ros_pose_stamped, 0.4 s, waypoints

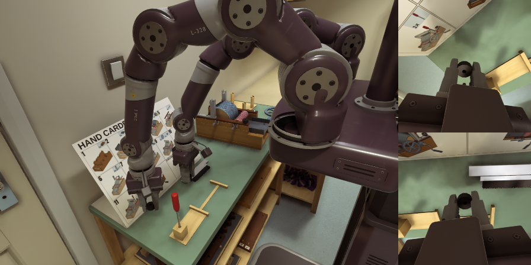R 411 148 60, 1 1 -100, 13 -99 -1, 24. L 423 322 69, 1 1 -100, -75 -66 -2, 24. Base. Camera -3 625 581, 52 -70 -48, -83 -56 -7
right_pose: {position: {x: 0.4110, y: 0.1477, z: 0.0600}, orientation: {x: -0.998, y: -0.065, z: -0.006, w: 0.004}}
right_gripper: {position: 0.0245}
left_pose: {position: {x: 0.4235, y: 0.3217, z: 0.0691}, orientation: {x: -0.912, y: 0.411, z: -0.004, w: 0.006}}
left_gripper: {position: 0.0244}
base: {forward: 0.0000, left: 0.0000, turn_left: 0.000}

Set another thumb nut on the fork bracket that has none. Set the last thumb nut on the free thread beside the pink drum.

right_pose: {position: {x: 0.3845, y: 0.0509, z: 0.1349}, orientation: {x: -0.977, y: -0.212, z: -0.003, w: 0.003}}
right_gripper: {position: 0.0000}
left_pose: {position: {x: 0.4699, y: 0.2336, z: 0.1648}, orientation: {x: -0.981, y: 0.194, z: -0.009, w: 0.001}}
left_gripper: {position: 0.0000}
base: {forward: 0.0000, left: -0.0001, turn_left: 0.000}
